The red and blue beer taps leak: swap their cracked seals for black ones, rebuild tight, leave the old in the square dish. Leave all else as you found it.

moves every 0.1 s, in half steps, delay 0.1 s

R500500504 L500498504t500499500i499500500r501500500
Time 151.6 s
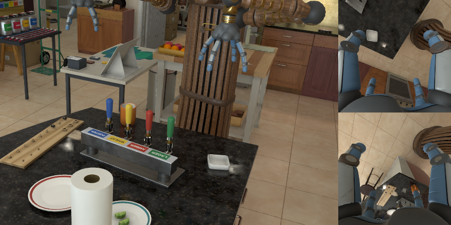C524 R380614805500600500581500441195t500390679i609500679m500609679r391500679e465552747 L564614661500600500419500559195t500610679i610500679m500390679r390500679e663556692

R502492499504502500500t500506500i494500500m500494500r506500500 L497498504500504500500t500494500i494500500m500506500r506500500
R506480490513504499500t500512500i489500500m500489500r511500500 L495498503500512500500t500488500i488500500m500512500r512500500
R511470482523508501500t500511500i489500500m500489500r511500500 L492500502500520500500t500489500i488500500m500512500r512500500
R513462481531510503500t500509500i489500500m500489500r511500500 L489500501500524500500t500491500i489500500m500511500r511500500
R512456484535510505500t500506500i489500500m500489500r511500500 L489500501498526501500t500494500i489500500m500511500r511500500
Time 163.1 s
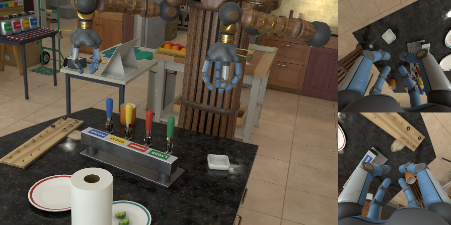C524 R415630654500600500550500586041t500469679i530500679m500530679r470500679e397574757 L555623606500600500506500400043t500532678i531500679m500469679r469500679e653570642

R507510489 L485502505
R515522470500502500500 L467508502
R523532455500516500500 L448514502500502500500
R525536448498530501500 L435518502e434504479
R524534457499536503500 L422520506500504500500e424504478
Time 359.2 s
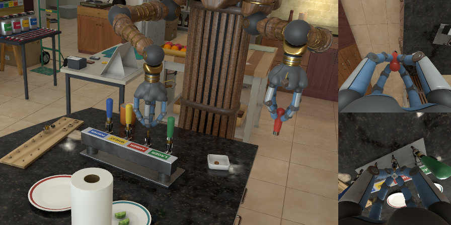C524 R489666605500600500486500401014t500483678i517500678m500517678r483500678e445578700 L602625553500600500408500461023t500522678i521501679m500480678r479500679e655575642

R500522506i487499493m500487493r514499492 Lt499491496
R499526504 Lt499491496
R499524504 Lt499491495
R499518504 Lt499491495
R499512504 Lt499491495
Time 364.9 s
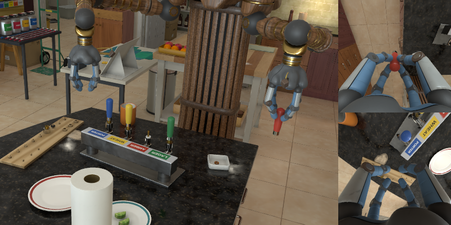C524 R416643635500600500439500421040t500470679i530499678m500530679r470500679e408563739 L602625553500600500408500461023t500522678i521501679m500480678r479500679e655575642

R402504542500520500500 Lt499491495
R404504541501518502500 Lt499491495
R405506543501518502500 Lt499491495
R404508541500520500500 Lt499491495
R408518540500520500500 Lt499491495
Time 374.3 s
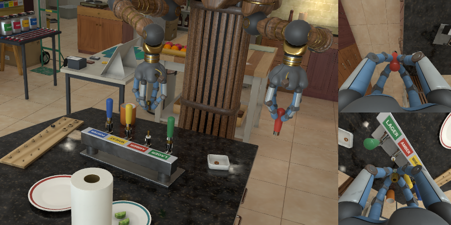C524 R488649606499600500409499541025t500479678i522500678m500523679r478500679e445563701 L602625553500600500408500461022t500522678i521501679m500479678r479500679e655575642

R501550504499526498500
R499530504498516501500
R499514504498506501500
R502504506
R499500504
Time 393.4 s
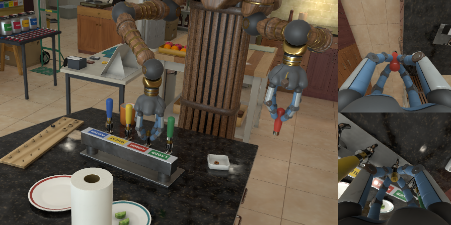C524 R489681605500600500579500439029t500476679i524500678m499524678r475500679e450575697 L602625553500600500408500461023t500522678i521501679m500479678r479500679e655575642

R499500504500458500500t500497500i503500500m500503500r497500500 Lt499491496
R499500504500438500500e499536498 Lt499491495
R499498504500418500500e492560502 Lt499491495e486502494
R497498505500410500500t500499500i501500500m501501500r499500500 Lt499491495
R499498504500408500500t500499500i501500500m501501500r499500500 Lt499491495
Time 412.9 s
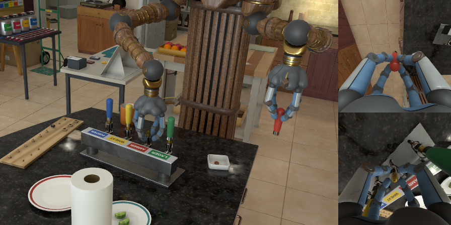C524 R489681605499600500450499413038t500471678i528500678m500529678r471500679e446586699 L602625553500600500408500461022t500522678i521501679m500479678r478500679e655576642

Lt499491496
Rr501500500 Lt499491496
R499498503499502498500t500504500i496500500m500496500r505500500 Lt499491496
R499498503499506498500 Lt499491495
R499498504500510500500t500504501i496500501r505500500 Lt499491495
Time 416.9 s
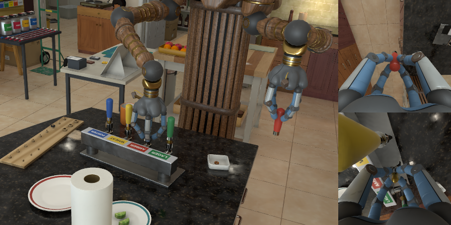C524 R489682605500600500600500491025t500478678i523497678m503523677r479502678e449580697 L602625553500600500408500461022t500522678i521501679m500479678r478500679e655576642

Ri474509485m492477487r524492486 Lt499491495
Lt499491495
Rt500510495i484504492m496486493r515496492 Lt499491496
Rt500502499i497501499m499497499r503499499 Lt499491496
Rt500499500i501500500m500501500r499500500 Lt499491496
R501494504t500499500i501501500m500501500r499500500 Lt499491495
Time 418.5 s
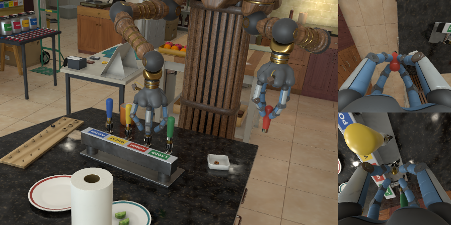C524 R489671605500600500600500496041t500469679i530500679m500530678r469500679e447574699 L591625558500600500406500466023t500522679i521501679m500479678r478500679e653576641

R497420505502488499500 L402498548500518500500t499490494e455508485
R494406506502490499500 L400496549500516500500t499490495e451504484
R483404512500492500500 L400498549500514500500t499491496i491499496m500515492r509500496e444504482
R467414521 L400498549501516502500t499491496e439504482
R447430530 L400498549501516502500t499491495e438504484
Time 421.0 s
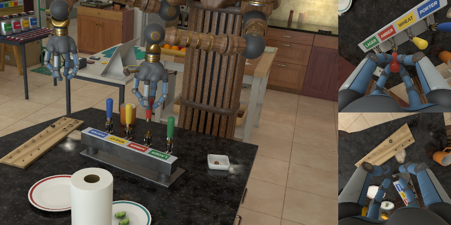C524 R387640656501600500599499488041t500469679i530500679m500530678r469500679e400555759 L488646605500600500402500522022t500522678i521501679m500480678r479500678e588586636

R452498526501498502500 L504498501t499491495
R470498518 Lt499490495
R490496507 Lt499490495m500513493
R501496504 Lt499490495
Lt499490495
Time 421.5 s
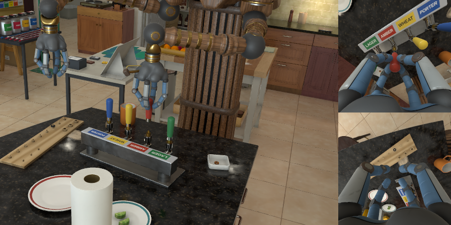C524 R376640661500600500599500489041t500469679i530500679m500530678r469500679e398555763 L488646605500600500402500522022t500522678i521501679m501480678r479500679e588586636

R503498501 Lt499490495
Lt499490495
Lt499490495
Lt499490495
hold
R506496500 L506498500
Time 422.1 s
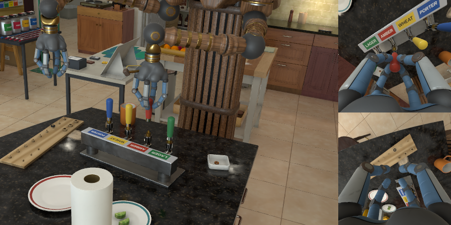C524 R376640661500600500599500489041t500469679i530500679m500530678r469500679e398555763 L488646605500600500402500522022t500522678i521501679m501480678r479500679e588586636

R508496499 L508500499
hold
L504498501
hold
hold
L503506503
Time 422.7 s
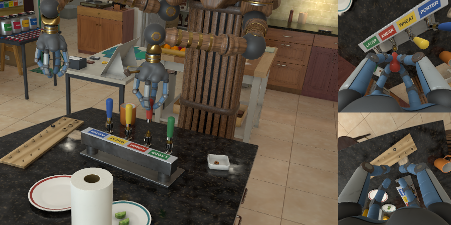C524 R377640660500600500599500489041t500469679i530500679m500530678r469500679e398555763 L488647605500600500402500522022t500522678i521501679m501480678r479500679e589586636

L503518503
L503526503
L503530503
L503526501t499490494i490502495m499513493
L504522501t499490494
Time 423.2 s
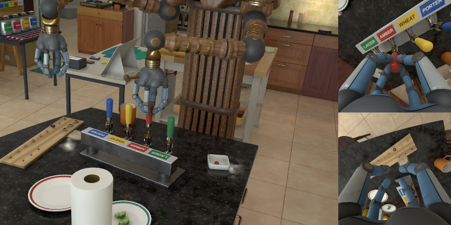C524 R377640660500600500599500489041t500469679i530500679m500530678r469500679e398555763 L488653605500600500402500522022t500522678i521501679m500480678r479500679e589589636

L505516503t499490495
L503510503
L503506501
L503506501
hold
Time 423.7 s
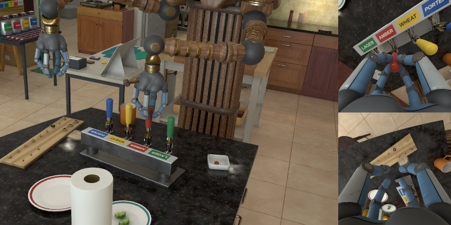C524 R377640660500600500599500489041t500469679i530500679m500530678r469500679e398555763 L488657605500600500402500522022t500522678i521501679m500480678r479500679e589592636

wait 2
L505500503
L505502503500504500500
L504502501500522500500e490494501
L503502501500544500500t499489494i489502494m499514493r511500494
L503498501501568502500t499488494i488502494m499515492r512500494
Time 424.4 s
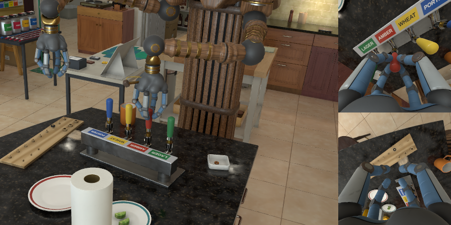C524 R377640660500600500599500489041t500469679i530500679m500530678r469500679e398555763 L488658605500600500404500529022t500522678i521501679m500480678r479500679e589592636

L503498501501584502500t499486492i485502492m499517490r514500492e490496501
L504498501500590500500t499486493m499517491r514500493
L503496501500592500500t499486493
L503496503500592500500t499487493e488494502
L503496503500590500500t499487493
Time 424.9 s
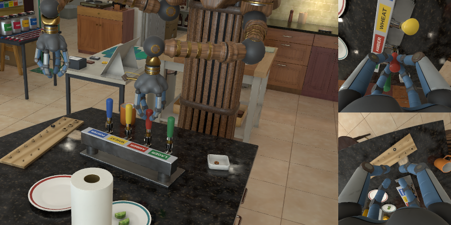C524 R377640660500600500599500489041t500469679i530500679m500530678r469500679e398555763 L488658605500600500452500588022t500522678i521501679m500480678r479500678e589591636

L503496501500590500500t499487493e490496503
L503496501500592500500t499487493
L504496501500592500500t499487493e492492502
L505496503501592502500t498487493
L503496501501592502500t498487493
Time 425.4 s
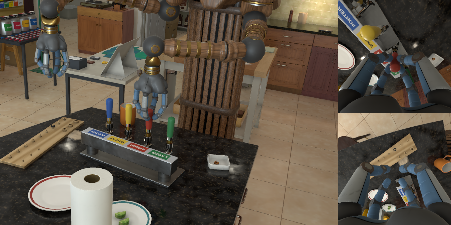C524 R377640660500600500599500489041t500469679i530500679m500530678r469500679e398555763 L488658605500600500537500593022t500522678i521501679m500480678r479500678e589589636

L503496501498592501500t498487493e488496502
L503496501498592501500t498487493m500517491
L505496503500592500500t498487493e488496502
L504496501500590500500t498487493
L503496501498590501500t498487493e488498502
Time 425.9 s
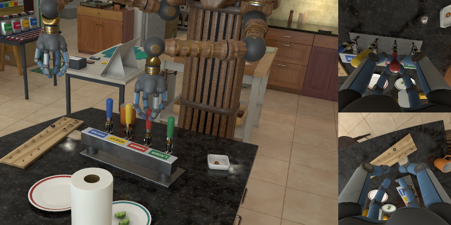C524 R377640660500600500599500489041t500469679i530500679m500530678r469500679e398555763 L488658605500600500595500530022t500522678i521501679m500480678r479500679e589588636

L503496503500592500500t498487493i486503493
L503498501500592500500t498487493e486496502
L503498501498592501500t498487493
L505498503498592501500t498487493
L505498503500592500500t498487493e488498502
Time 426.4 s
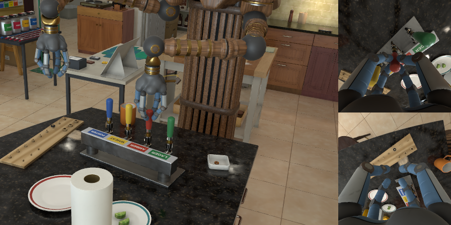C524 R377640660500600500599500489041t500469679i530500679m500530678r469500679e398555763 L488658605500600500584500446022t500522678i521501679m500480678r479500679e589587636

L503498501500592500500t498487493
L503498501500590500500t498487493e486496502
L503496501498590501500t498487493
L503496501498592501500t498487493
L504494501500592500500t498487493e492496502
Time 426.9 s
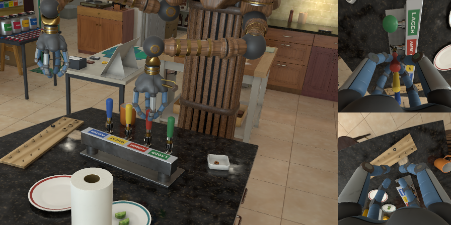C524 R377640660500600500599500489041t500469679i530500679m500530678r469500679e398556763 L488658605500600500512500401022t500522678i521501679m500480678r479500678e589586636

L504492501501592502500t498487493
L503492501501592502500t498487493
R505496503 L503490503498590501500t498486492e488496502
L503488503498590501500t498486492e488488502
L503488501498580501500t498486492e488492502
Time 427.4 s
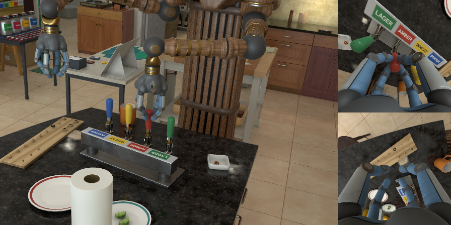C524 R377640660500600500599500489041t500469679i530500679m500530678r469500679e398555763 L488658605500600500431500427022t500522678i521501679m500480678r479500679e589585636

L503488501501546502500t498486492
L503488503501514502500t498486492
Lt498486492
Lt498486492
Lt499491495i490502495m500511494r509500495
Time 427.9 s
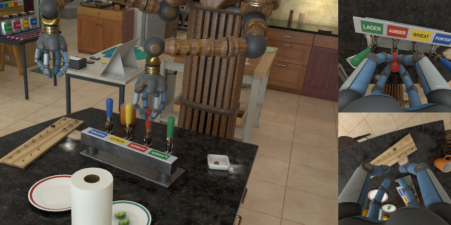C524 R377640660500600500599500489041t500469679i530500679m500530678r469500679e398556763 L488658605500600500409500458022t500522678i521501679m500480678r479500679e589585636

L503488501500496500500t500498499i498500499m500503499r502500499
L503488501500492500500t500501500i501500500m500499500r499500500
L503490503498490501500t500501500i501500500m500499500r499500500
L505494503498482501500t500502499i502500499m500499499r498500499
L504498501500466500500t500502499i502500499m500498499r498500499
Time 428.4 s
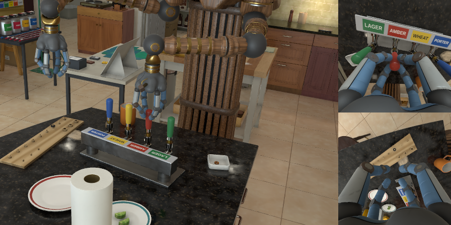C524 R377640660500600500599500489041t500469679i530500679m500530678r469500679e398555763 L488657605500600499412500452027t500524679i523501680m501478679r477500679e589584636

L504500501502448499500t500503499i503500499m500497499r497500499
L503502501500428500500t500502500r497500500e489506504
L503502501500414500500i503499500m500497500
L503500503500408500500t500500501e490504503
L505500503500406500500t500500501
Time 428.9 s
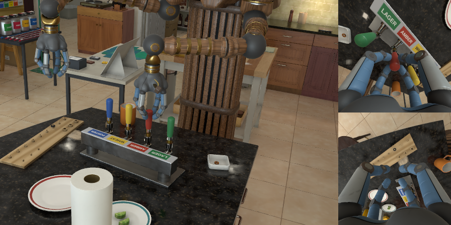C524 R377640660500600500599500489041t500469679i530500679m500530678r469500679e398555763 L488657605500600500458500409033t500527678i527501679m501474678r474500678e589585636

L504496501500406500500e492500502
L503498501500406500500
L503498501500406500500m499499500
L503498501500406500500e489508504
L504498501500406500500
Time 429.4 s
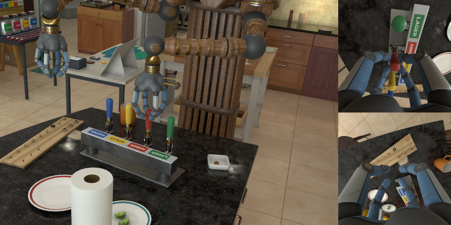C524 R377640660500600500599500489041t500469679i530500679m500530678r469500679e398556763 L488657605500600500546500411034t500527679i528500679m500473678r473500678e589586636

L503500503500406500500e490504503
L503502503500406500500
L503498501500408500500e490504503
L504498501500408500500
L504498501500406500500e490506503
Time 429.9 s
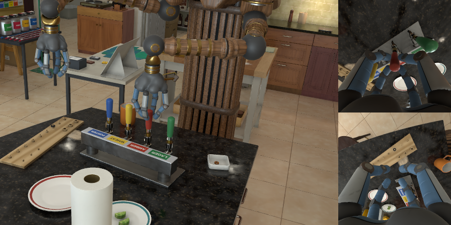C524 R377640660500600500599500489041t500469679i530500679m500530678r469500679e398555763 L488657605500600500598500480035t500527679i528500679m500473678r473500678e589587636

L505500503500406500500
L503498503500406500500e490504503
L503498501501406502500
L503498501500406500500e490502503
L505500503500406500500
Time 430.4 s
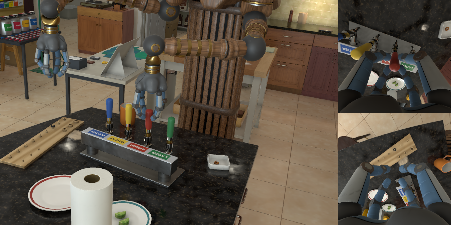C524 R377640660500600500599500489041t500469679i530500679m500530678r469500679e398555763 L488657605500600500576500565035t500527679i528500679m500473678r473500678e589588636

L503498501500406500500
L504498501501406502500e492510502
L503498501501408502500
L504498501500408500500e490504503
L503500503500406500500
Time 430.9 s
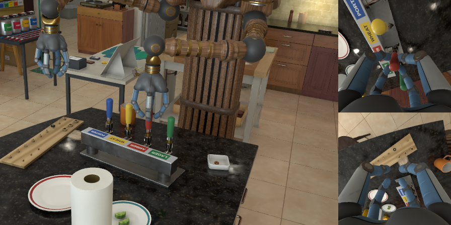C524 R377640660500600500599500489041t500469679i530500679m500530678r469500679e398555763 L488658605500600500496500600035t500527679i528500679m500473678r473500678e589589636

L503498501500406500500e490504503
L503500501500406500500
L503498501500406500500
L503498503500406500500e489510504
L505500503500406500500
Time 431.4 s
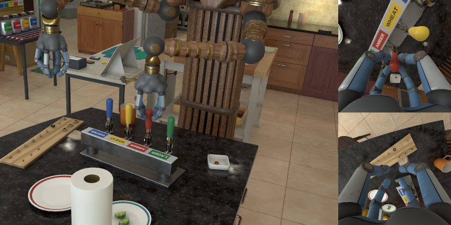C524 R377640660500600500599500489041t500469679i530500679m500530678r469500679e398555763 L488658605500600500419500558035t500527679i528500679m500473678r473500678e589591636

L505500503500422500500e490508503
L504498501500458500500
L503496501
hold
hold
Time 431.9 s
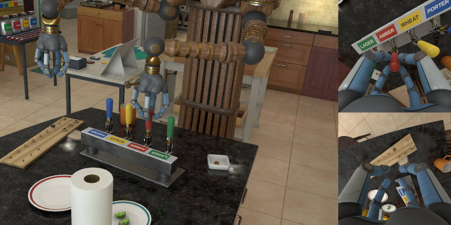C524 R377640660500600500599500489041t500469679i530500679m500530678r469500679e398555763 L488658605500600500401500516035t500527679i528500679m500473678r473500678e589592636

L504498501498504501500t500495500i496500500m500504500r503500500
L504498501498508501500r504500500
L504498501500510500500t500495500i495500500m500504500
L503498501500514500500t500495500i495500500m500504500r504500500
L503498501501530502500t500495500i495500500m500505500r504500500
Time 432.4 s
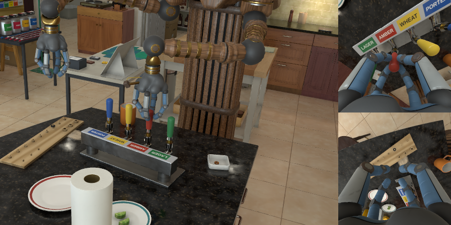C524 R377640660500600500599500489041t500469679i530500679m500530678r469500679e398555763 L488658605500600500403500523026t500522679i524500679m500476679r477500678e589592636

L503498503501548502500t500500499i500499500m501500500r504500501e492496501
L505498503500568500500t500496498i495500498m501505498r504500498
L504500501500586500500t500491495i489500494m501512494r510500494e488494502
L503500501500594500500t500487493i482501490m501518490r516500490
L503498501498594501500t500487493i481501489m501519489r516500490e490494501
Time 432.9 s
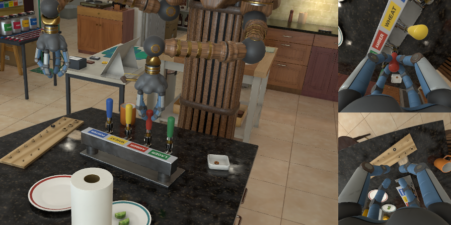C524 R377640660500600500599500489041t500469679i530500679m500530678r469500679e398555763 L488658605500600500433500575023t500520679i522500679m499477679r479500679e589591636

L503498501500594500500i482501490m501518490
L504498501500594500500
L503498501500594500500e490496503
L503498501500594500500
L503498501500594500500e490496503
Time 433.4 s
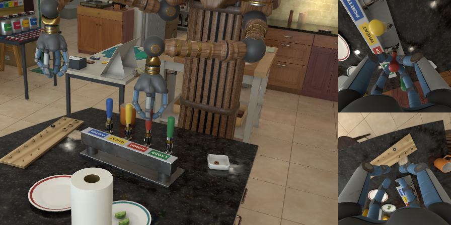C524 R377640660500600500599500489041t500469679i530500679m500530678r469500679e398555763 L488658605500600500517500598022t500519679i521500678m499478679r479500678e589589636

L505498503498594501500
L504498501498594501500e490496501
L503498501500592500500
L503498501500592500500e486498502
L503498501498594501500
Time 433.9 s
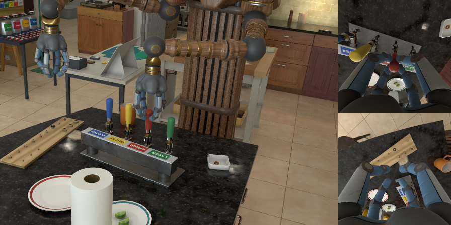C524 R377640660500600500599500489041t500469679i530500679m500530678r469500679e398555763 L488658605500600500588500548022t500519679i521500678m499478679r479500678e589588636

L503498501498594501500e490494501
L503498501500594500500
L503498501500594500500t500488494i483501491r515499492
L503498503498594501500e492500502
L503498503498594501500
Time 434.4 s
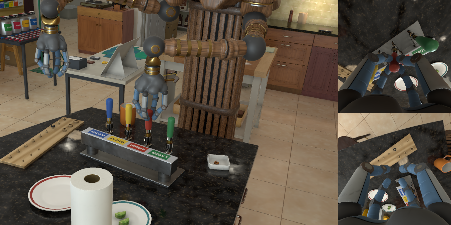C524 R377640660500600500599500489041t500469679i530500679m500530678r469500679e398556763 L488658605500600500592500461022t500519679i521500678m499478679r479500678e589587636

L503498501498594501500e488496502
L503498501498594501500
L503498503500594500500e492498502
L504498501500594500500
L504498501500594500500
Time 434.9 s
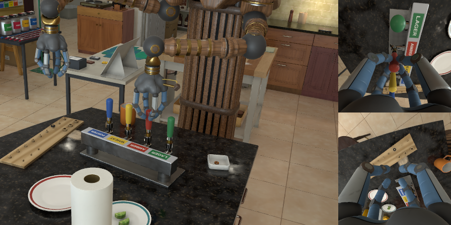C524 R377640660500600500599500489041t500469679i530500679m500530678r469500679e398555763 L488658605500600500526500403022t500519679i521500678m499478679r479500678e589586636

L503498501500594500500e490498503
L503498501499594503500
L503498503499594503500
L505498503500594500500e492498502
L504500501500594500500
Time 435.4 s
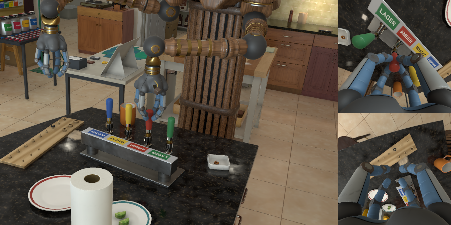C524 R377640660500600500599500489041t500469679i530500679m500530678r469500679e398556763 L488658605500600500440500420022t500519679i521500678m499478679r479500678e589586636

L503500501500584500500
L503498503500550500500
hold
hold
Lt500489494i484501492m502517491
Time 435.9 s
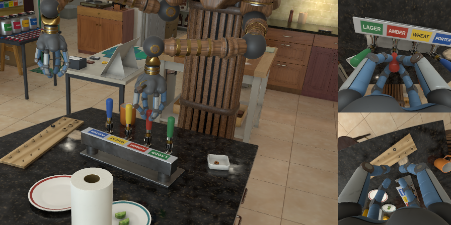C524 R377640660500600500599500489041t500469679i530500679m500530678r469500679e398556763 L488658605500600500409500458022t500519679i521500678m499478679r479500678e589585636

L504498501500496500500t500495497i492500496m501508496r507499496
L504498501500492500500t500501500i500499500m499500500r499500500
L503500501501490502500i501500500m500499500
L503500501501486502500t500501500i501500500m500499500r498500500e492500502
L504500501500470500500t500502500i502500500m500498500r498500500
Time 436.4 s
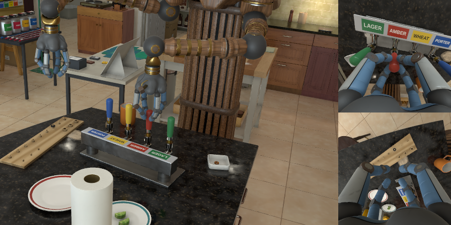C524 R377640660500600500599500489041t500469679i530500679m500530678r469500679e398555763 L488658605500600500412500453025t500521679i523500679m499476679r478500678e589586636

L504500501500452500500t500503500i503500500m500497500r497500500
L503498503500432500500t500506500i504500500m500496500r496500500e488502502
L503496503500414500500m500498500
L503496501500408500500t500503500
L503498501500406500500e489504504
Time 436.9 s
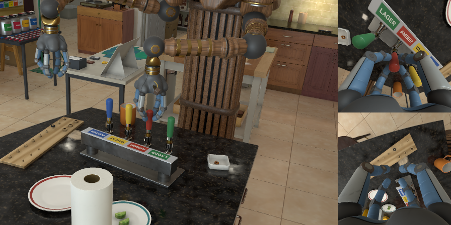C524 R377640660500600500599500489041t500469679i530500679m500530678r469500679e398556763 L488658605500600500455500411035t500527679i527500679m500473679r473500678e589585636

L504498501500406500500
L504498501500406500500e490506503
L503500503500406500500
L503498503500406500500e486504502
L503498501500406500500
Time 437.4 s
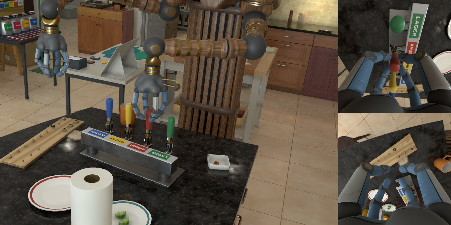C524 R377640660500600500599500489041t500469679i530500679m500530678r469500679e398555763 L488659605500600500543500410035t500527679i527500679m500473679r473500678e589587636

L503496501501406502500e488504502
L503498503501408502500
L504498501500408500500e490506503
L504500501500406500500
L503498501500406500500e486502502
